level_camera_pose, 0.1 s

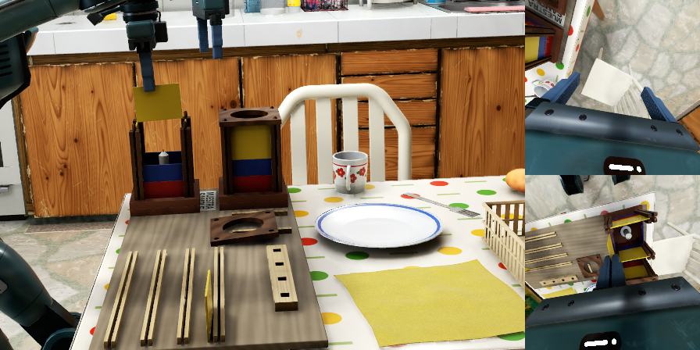R -221 268 1506, 5 100 0, -8 0 100, 1. L -125 253 1836, 1 100 0, -31 0 95, 110. Base. Camera 532, -1 29 96, 100 3 0
R445567626505600500492500600001 L469563709501600500469500595110 B500500500

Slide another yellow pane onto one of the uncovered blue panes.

R444568626505600500492500600000
